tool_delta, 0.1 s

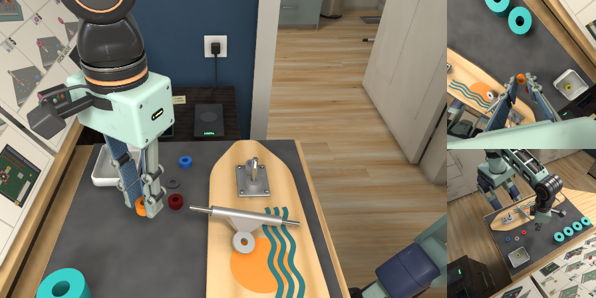R -109 356 326, 0 100 0, -86 0 51, 23. Base. Camera 466, 0 64 77, 100 0 0

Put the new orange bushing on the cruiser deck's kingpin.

R468483477500500500495
